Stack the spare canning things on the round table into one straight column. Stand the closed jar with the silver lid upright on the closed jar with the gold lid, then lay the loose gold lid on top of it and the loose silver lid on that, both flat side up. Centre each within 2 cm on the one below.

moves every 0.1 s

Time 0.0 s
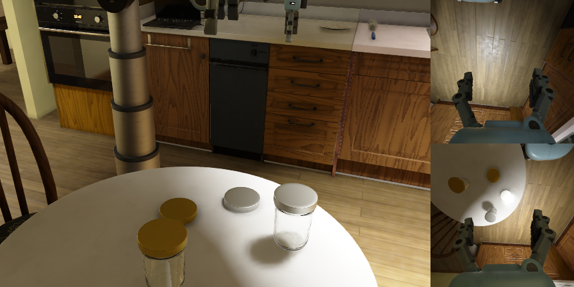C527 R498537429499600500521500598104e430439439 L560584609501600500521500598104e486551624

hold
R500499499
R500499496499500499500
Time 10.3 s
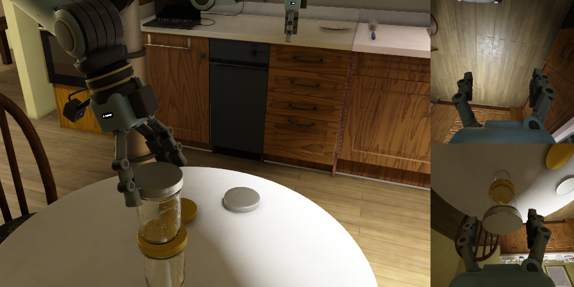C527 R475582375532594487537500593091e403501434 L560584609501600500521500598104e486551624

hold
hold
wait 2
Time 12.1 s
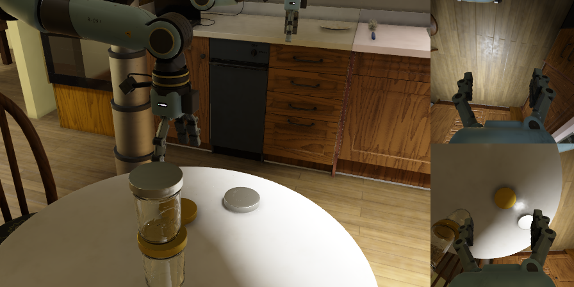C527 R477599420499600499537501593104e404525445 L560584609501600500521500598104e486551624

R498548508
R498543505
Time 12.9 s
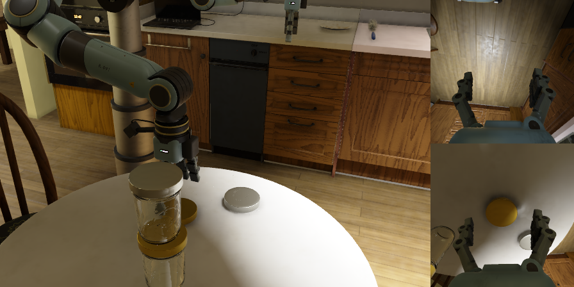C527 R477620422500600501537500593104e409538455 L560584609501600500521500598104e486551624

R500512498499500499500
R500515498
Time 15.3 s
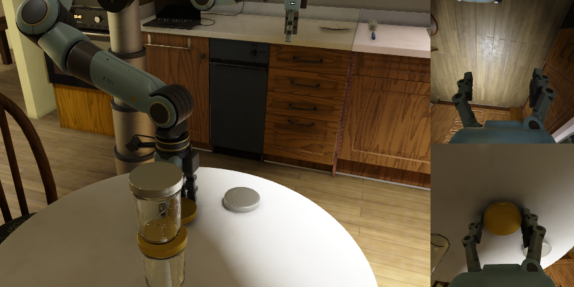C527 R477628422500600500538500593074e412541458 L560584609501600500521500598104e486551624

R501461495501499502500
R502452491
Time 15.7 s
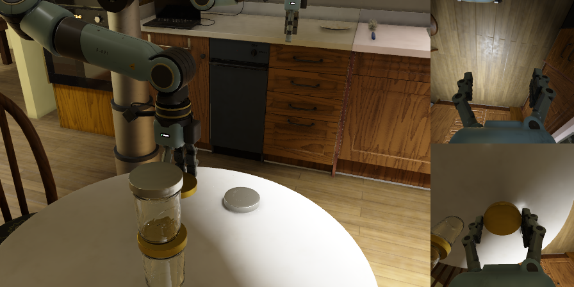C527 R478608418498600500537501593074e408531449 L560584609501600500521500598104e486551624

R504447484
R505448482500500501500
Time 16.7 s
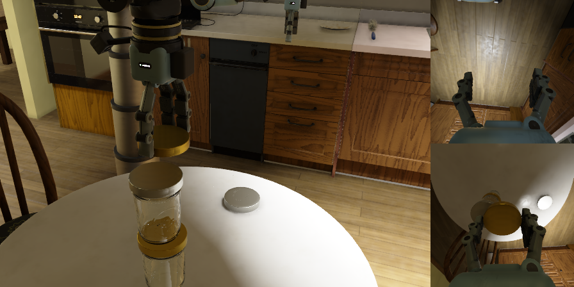C527 R477569384498600501537500593074e419510436 L560584609501600500521500598104e486551624

R494510471498500498500
R496509483499500499500
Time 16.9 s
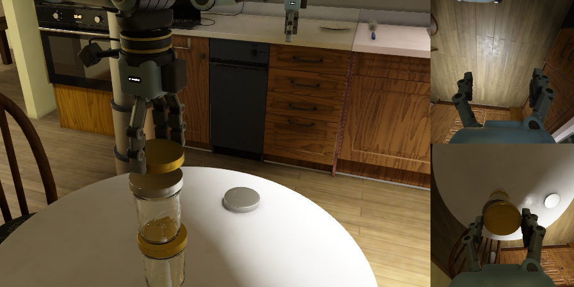C527 R476571378499600501537499593074e424511436 L560584609501600500521500598104e486551624

R498506492
hold
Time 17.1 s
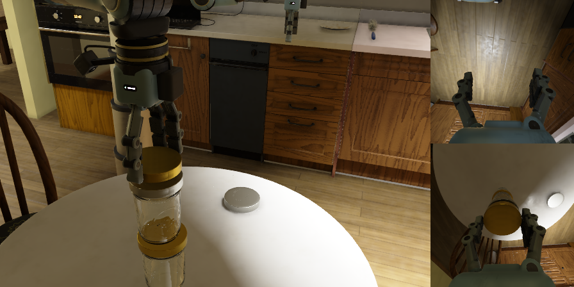C527 R475573375500600501537499593074e426511437 L560584609501600500521500598104e486551624

hold
R500500501
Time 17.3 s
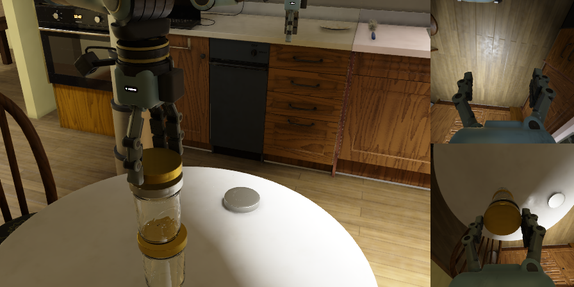C527 R475573375499600500537500593074e426511437 L560584609501600500521500598104e486551624

hold
hold
hold
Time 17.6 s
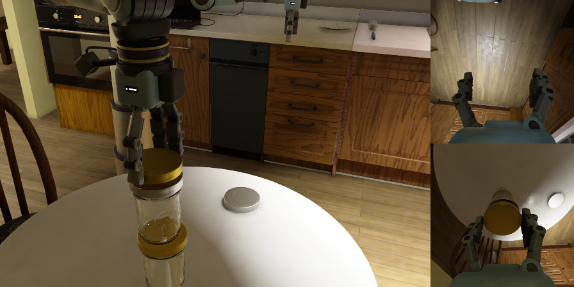C527 R476573375499600500537500593074e426511437 L560584609501600500521500598104e486551624

R499502501500500499500
R499505501
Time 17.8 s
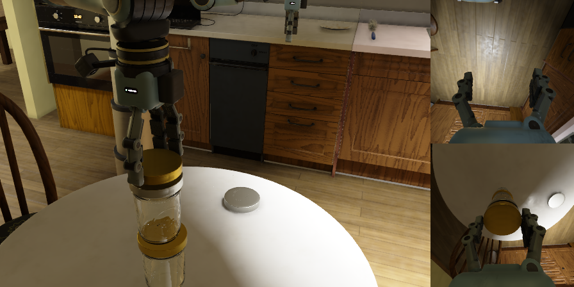C527 R475573375500600500537500593074e426512437 L560584609501600500521500598104e486551624

R499505500
R500505501
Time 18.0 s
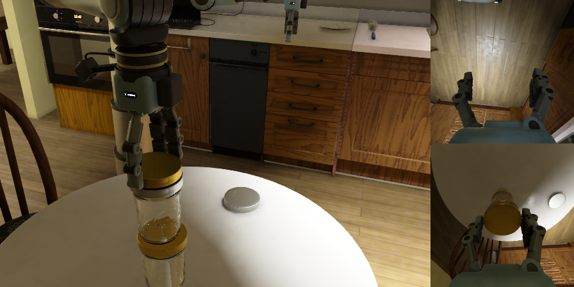C527 R475575375500600500537500593074e426512437 L560584609501600500521500598104e486551624

R500504501
R500505500
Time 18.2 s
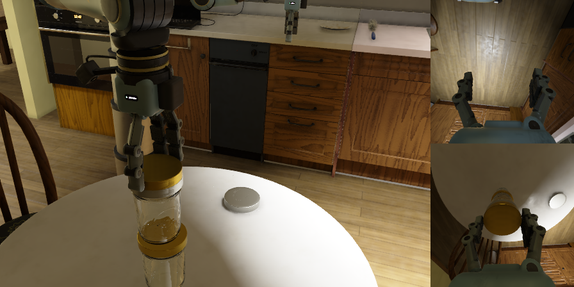C527 R475576375500600500537500593074e426512437 L560584609501600500521500598104e486551624

R499505500
R500500500
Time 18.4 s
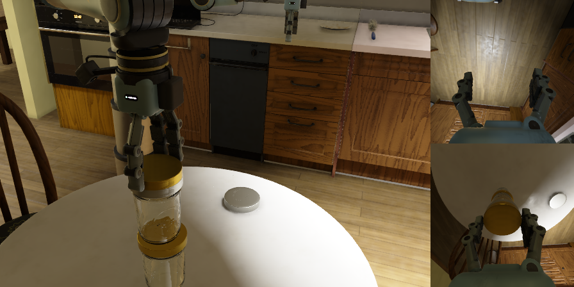C527 R475576375501600500537500593074e426512437 L560584609501600500521500598104e486551624

hold
hold
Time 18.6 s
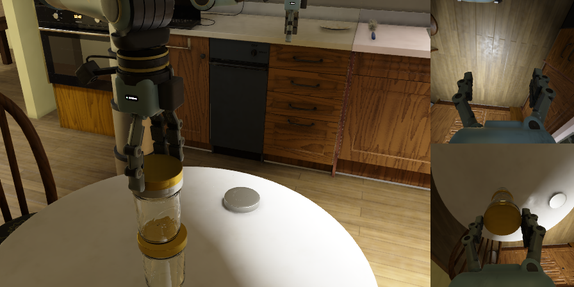C527 R476576375500600500537500593074e426512437 L560584609501600500521500598104e486551624

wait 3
R499500500500500500530
hold
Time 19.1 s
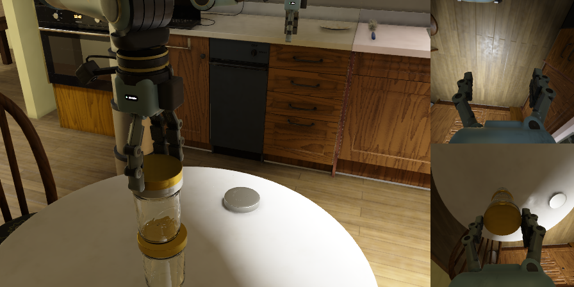C527 R475576375500600500537500593074e426512437 L560584609501600500521500598104e486551624

hold
hold
hold
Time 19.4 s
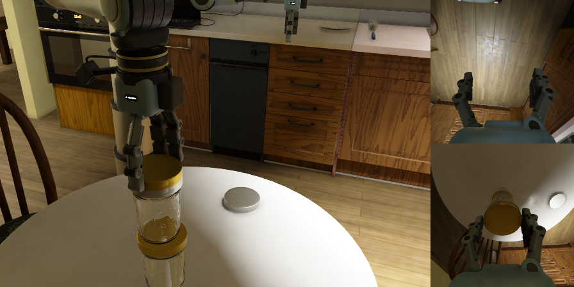C527 R475576375500600500537500593074e426512437 L560584609501600500521500598104e486551624

hold
hold
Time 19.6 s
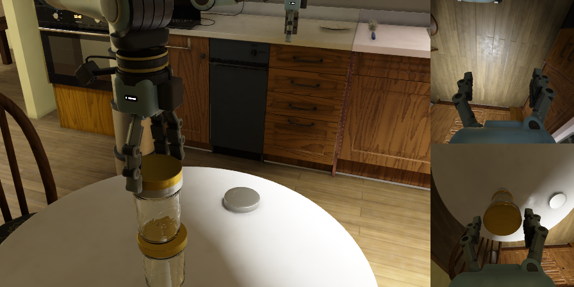C527 R475576375500600500537500593088e426512437 L560584609501600500521500598104e486551624

hold
hold
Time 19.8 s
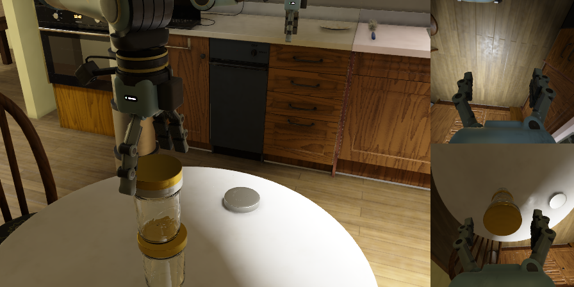C527 R475576375500600500537500593104e426512437 L560584609501600500521500598104e486551624

hold
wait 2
R503489504499500501500
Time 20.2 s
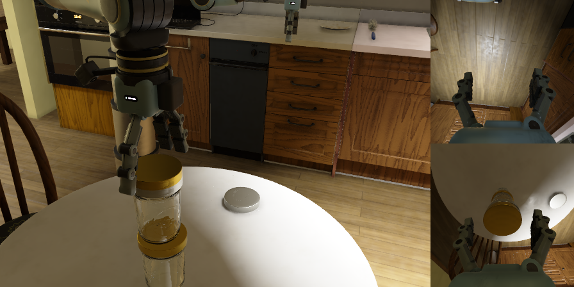C527 R475576375500600500537500593104e426512437 L560584609501600500521500598104e486551624

R508478508
R518475518498500502500
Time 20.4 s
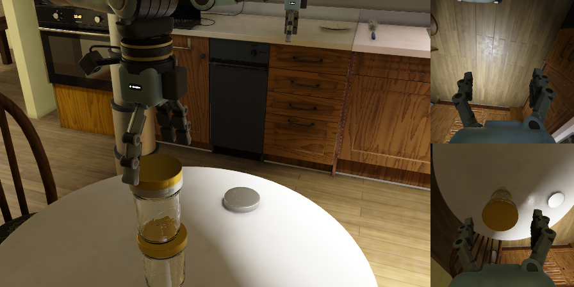C527 R477571376499600499537501593104e424511437 L560584609501600500521500598104e486551624

R529480528
R535492535500500501500
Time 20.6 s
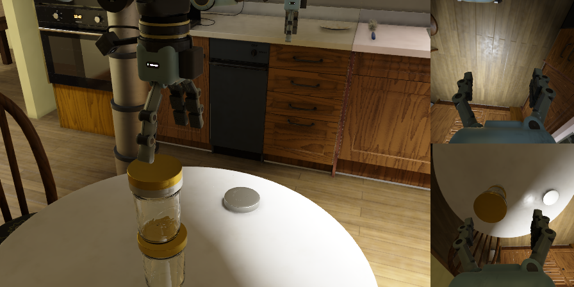C527 R483567382498600497537503593104e425512437 L560584609501600500521500598104e486551624

R535504538
R532515539
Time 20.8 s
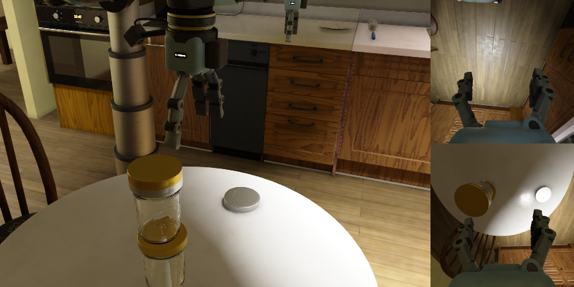C527 R489567388498600497537503593104e428517440 L560584609501600500521500598104e486551624

R529522538
R526528537
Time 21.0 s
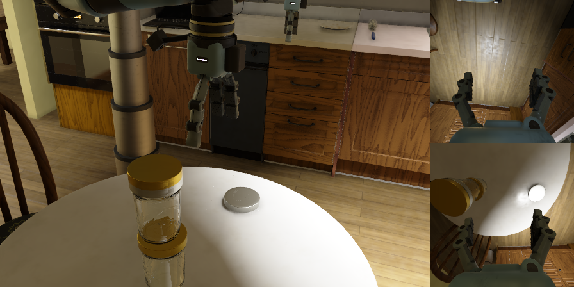C527 R497572399498600497537503593104e432522443 L560584609501600500521499598104e486551624

R522532537
R518535536501500499500
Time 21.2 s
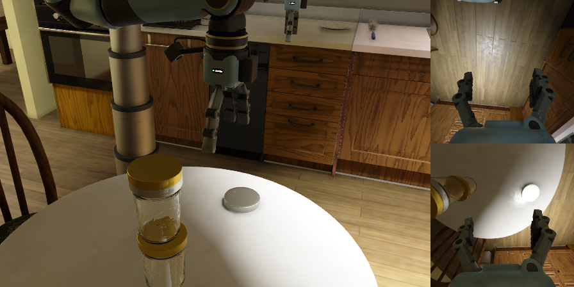C527 R501577405498600497537503593104e434528448 L560584609501600500521499598104e486551624

R515537534
R513538533501500499500
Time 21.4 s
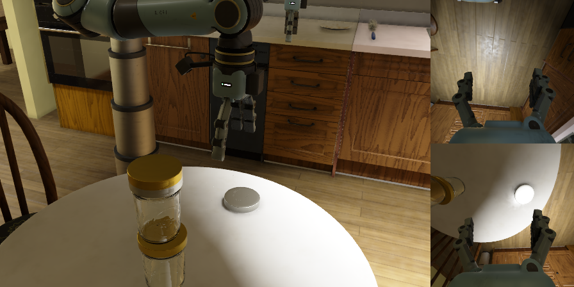C527 R504585413498600498537503593104e436533453 L560584609501600500521500598104e486551624

R512540532501500499500
R509542530
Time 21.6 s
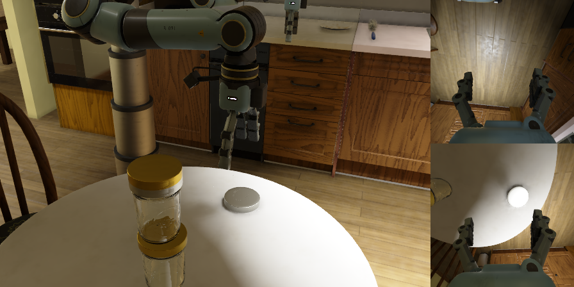C527 R507594420498600499537502593104e437538458 L560584609501600500521500598104e486551624

R507543528501500499500
R505542523
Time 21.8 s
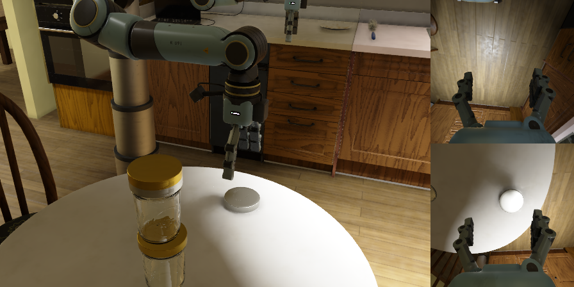C527 R509603426499600499537501593104e439542463 L560584609501600500521500598104e486551624

R504540517500500499500
R502531509
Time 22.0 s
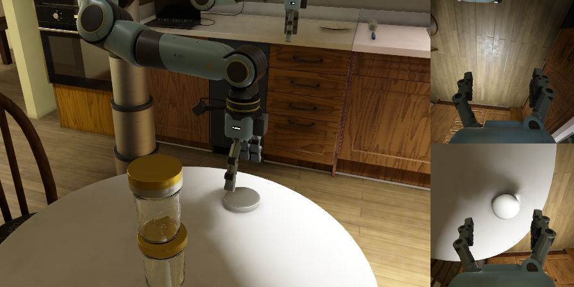C527 R510615432499600500537501593104e441544467 L560584609501600500521500598104e486551624

R500520504
R500509501
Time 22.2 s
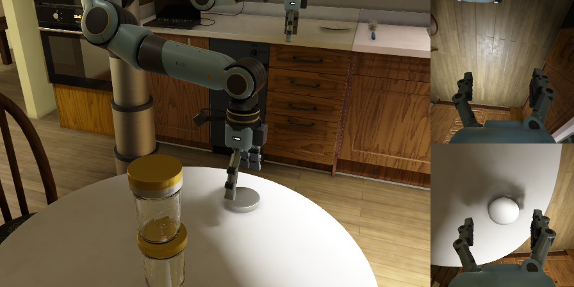C527 R510620433499600500537501593104e442545469 L560584609501600500521500598104e486551624

hold
R500499500
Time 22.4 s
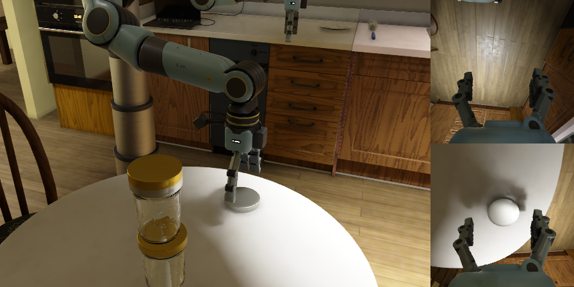C527 R510620433500600499537501593104e442545469 L560584609501600500521500598104e486551624

hold
R500501500
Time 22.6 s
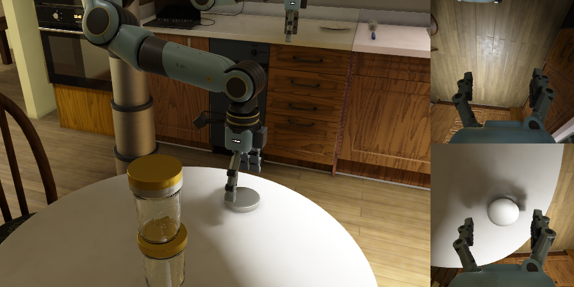C527 R510620433500600499537501593104e442545469 L560584609501600500521500598104e486551624

R500506500
R501511500501500499500
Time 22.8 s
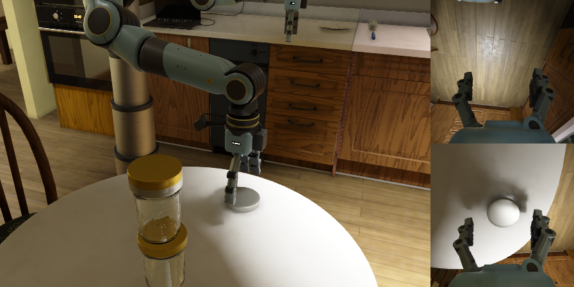C527 R510622433500600500537501593104e442545469 L560584609501600500521500598104e486551624

R501514500
R501515501
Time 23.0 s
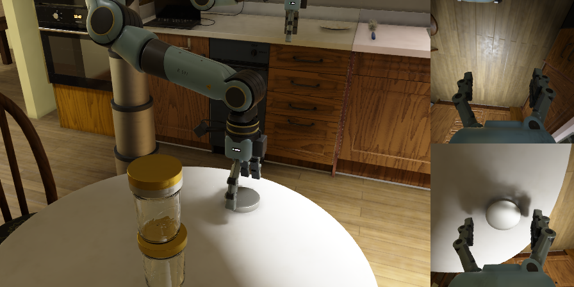C527 R510625433500600500537500593104e444545470 L560584609501600500521500598104e486551624

R500512501
R500508500
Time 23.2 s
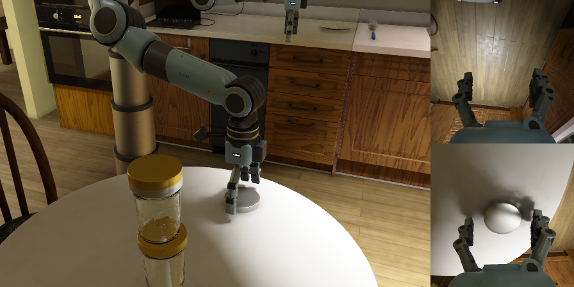C527 R511628433500600500537500593104e445545471 L560584609501600500521500598104e486551624

hold
hold
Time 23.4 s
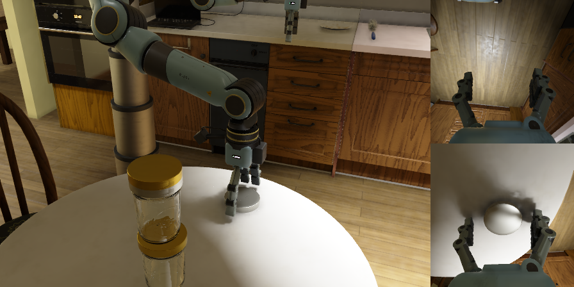C527 R511629433500600500537500593104e446545471 L560584609501600500521500598104e486551624

hold
hold
R500500500500500500465
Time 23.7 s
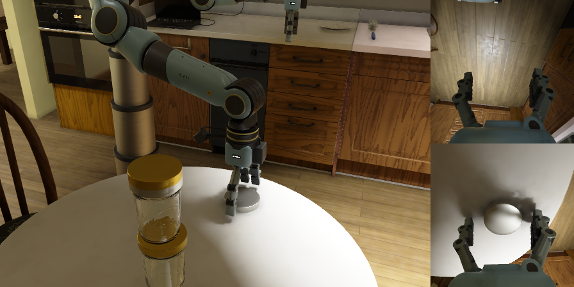C527 R511629433500600500537500593104e446545471 L560584609501600500521500598104e486551624

hold
hold
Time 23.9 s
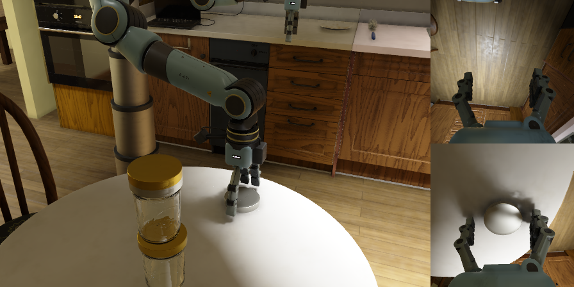C527 R511629433500600500537500593096e446545471 L560584609501600500521500598104e486551624

hold
hold
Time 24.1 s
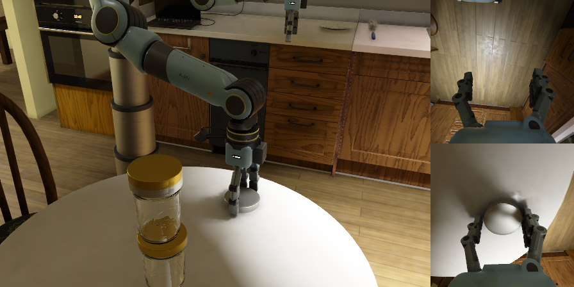C527 R511629433500600500537500593074e446545471 L560584609501600500521500598104e486551624

hold
hold
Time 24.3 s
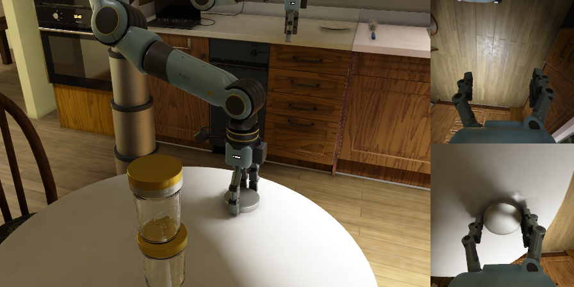C527 R511629433500600500537500593074e446545471 L560584609501600500521500598104e486551624

R499500500500500500494
hold
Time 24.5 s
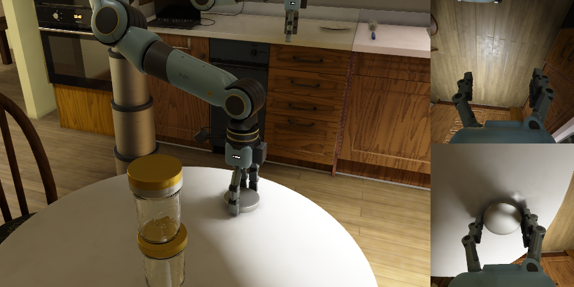C527 R511629433500600500537500593074e446545471 L560584609501600500521500598104e486551624

hold
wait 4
R499488499
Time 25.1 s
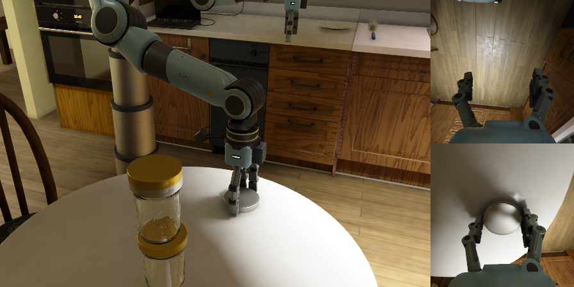C527 R510629433500600500537500593074e446545471 L560584609501600500521500598104e486551624

R499475497
R496462490
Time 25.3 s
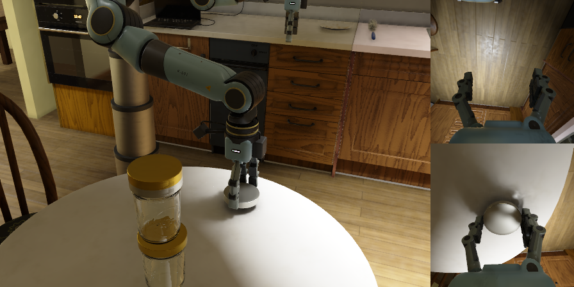C527 R510624432501600500537500593074e443545469 L560584609501600500521500598104e486551624

R493455483501500501500
R491451477
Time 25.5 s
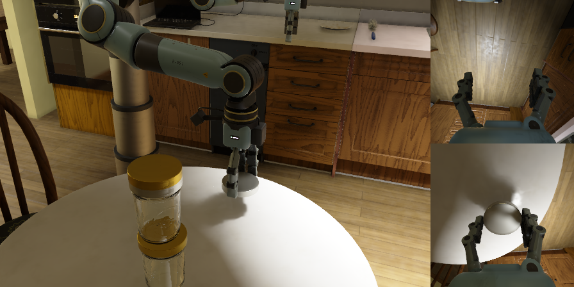C527 R509617430501600500537500593074e440543465 L560584609501600500521500598104e486551624

R489452474501500501500
R488454472
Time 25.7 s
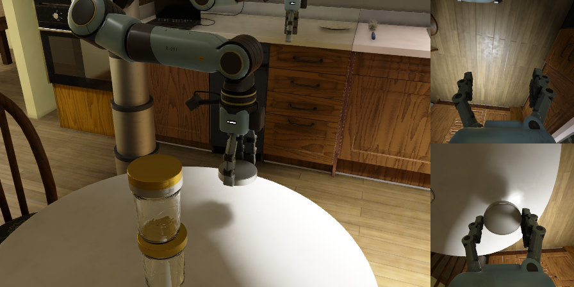C527 R507604423500600501537499593074e437540460 L560584609501600500521500598104e486551624

R488455471500500501500
R487455470
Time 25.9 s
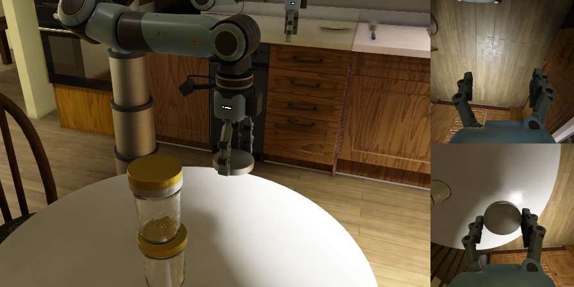C527 R504594416499600501537500593074e435535454 L560584609501600500521500598104e486551624

R486456469500500501500
R483458468
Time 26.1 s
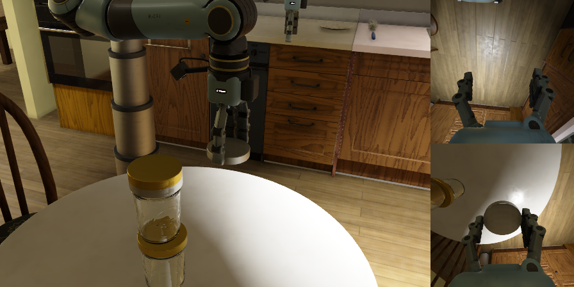C527 R502585410499600501537500593074e434530449 L560584609501600500521500598104e486551624

R481461468
R479464466499500501500
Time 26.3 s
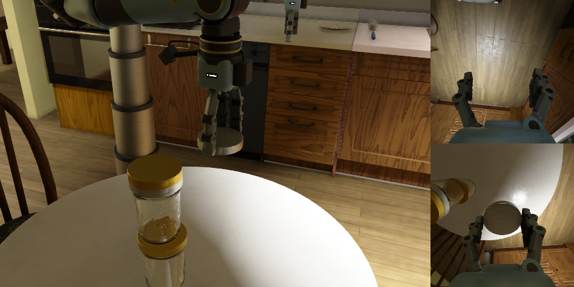C527 R498576402499600501537500593074e432524444 L560584609501600500521500598104e486551624

R475468464
R470477463499501500500
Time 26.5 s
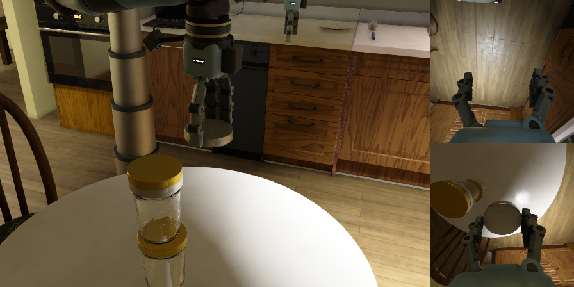C527 R494571397498600500537500593074e430518441 L560584609501600500521500598104e486551624

R467485462
R467496464499500499500
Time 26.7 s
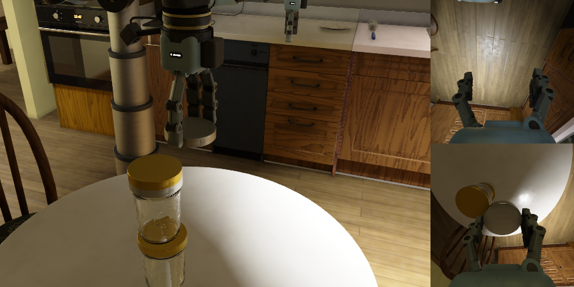C527 R488566388498600500538501592074e426513438 L560584609501600500521500598104e486551624

R470505469
R477510478499500499500
